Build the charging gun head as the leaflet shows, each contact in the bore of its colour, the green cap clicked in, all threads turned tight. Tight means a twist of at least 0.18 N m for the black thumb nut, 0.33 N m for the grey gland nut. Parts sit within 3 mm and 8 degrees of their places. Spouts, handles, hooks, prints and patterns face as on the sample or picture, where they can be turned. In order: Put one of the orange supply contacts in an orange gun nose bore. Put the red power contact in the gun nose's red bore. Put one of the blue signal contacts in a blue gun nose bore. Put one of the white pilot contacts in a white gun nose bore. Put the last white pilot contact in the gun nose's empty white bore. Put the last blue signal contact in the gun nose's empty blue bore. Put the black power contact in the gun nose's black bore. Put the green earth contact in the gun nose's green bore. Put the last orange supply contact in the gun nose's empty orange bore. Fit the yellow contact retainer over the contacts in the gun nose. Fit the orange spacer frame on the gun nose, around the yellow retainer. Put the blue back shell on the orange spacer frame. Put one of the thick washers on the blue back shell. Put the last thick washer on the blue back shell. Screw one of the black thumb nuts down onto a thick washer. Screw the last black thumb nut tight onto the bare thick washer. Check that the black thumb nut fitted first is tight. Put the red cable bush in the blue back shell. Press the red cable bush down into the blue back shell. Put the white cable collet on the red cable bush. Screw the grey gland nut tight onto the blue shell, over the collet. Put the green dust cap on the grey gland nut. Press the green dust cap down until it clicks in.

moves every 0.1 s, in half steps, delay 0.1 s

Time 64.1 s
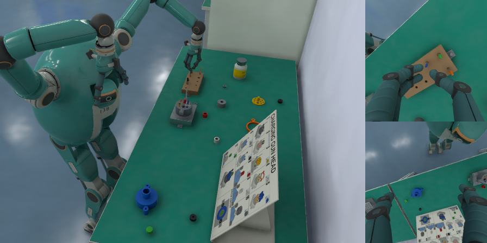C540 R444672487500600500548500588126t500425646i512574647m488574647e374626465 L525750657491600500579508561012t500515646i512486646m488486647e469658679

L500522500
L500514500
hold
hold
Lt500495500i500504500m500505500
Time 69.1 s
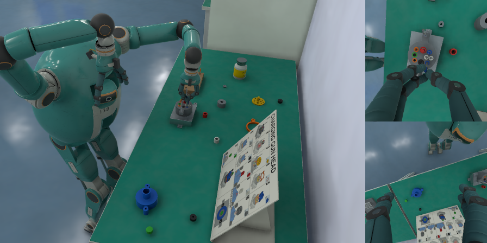C540 R444672487500600500548500588126t500425646i512574647m488574647e374626465 L516737567495599509599506491000t500507645i512492647m488497646e512684636

L500506500
L500506500
L500508500
L500510500i500506498
L500510500
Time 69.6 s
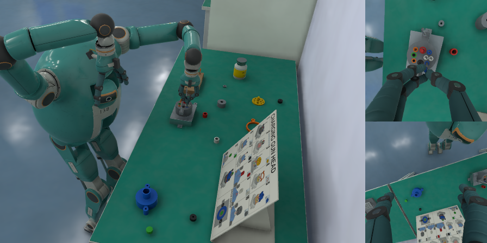C540 R444672487500600500548500588126t500425646i512574647m488574647e374626465 L517739567495599509599506491000t500507645i512492647m488497646e512685636

L500508500
hold
hold
hold
L500508500
L500518500
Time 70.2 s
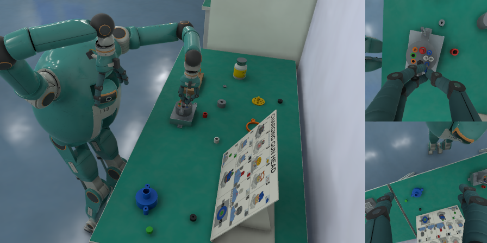C540 R444672487500600500548500588126t500425646i512574647m488574647e374626465 L516740567495599509599506491000t500507645i512492647m488497646e512686636

L500524500
L500524500
L500522500
L500518500t500497499i500504498
L500510500t500499500i500502500m500501500
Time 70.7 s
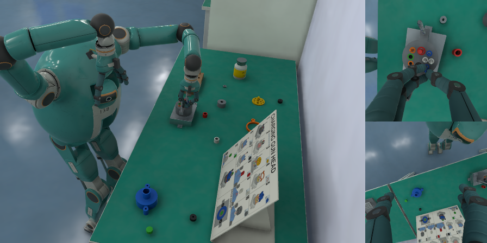C540 R444672487500600500548500588126t500425646i512574647m488574647e374626465 L517746567495599509599506491000t500507645i512492647m488497646e512689636

L500504500t500501500i500499500m500499500
Lt500502500i500498500m500497500
Lt500503500i500497500m500496500
Lt500504500i500495500m500495500
Li500496500m500495500
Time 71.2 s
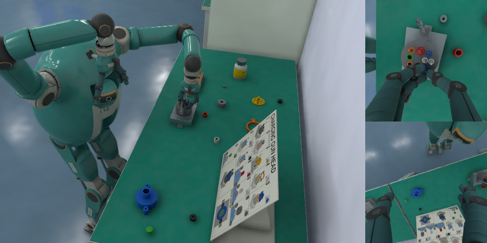C540 R444672487500600500548500588126t500425646i512574647m488574647e374626465 L517747567495599509599506491002t500510646i512489647m488494646e512689636

Lt500503500i500499500m500495501
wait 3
Lm500499500
hold
hold
L500482500
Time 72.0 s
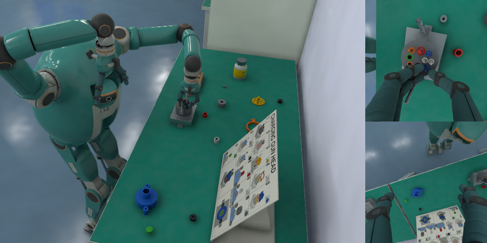C540 R444672487500600500548500588126t500425646i512574647m488574647e374626465 L517747567495599509599506491008t500513646i512488647m488488647e512689636

L500460500
L502430502500502500500
L500412510500504500500t500503500i500497500m500496500
L500430543500506500500t500504500i500496500m500495500
L502466580500506502500e468468575
